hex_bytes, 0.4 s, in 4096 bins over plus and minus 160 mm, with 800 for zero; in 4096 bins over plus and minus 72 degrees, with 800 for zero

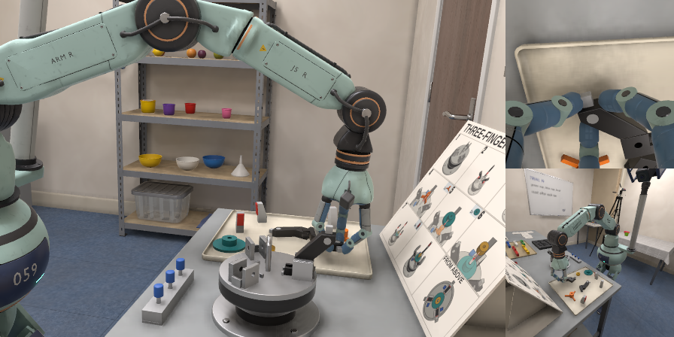R 173 330 794, -6 100 4, -74 -6 67, 18, tips 0 -15 146, 16 8 146, -16 8 146. Base. Camera 372, 1 24 97, 100 -4 0

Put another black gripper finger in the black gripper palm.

95798A7676547DFA53FAE80080080080080080080080C7F8800800800
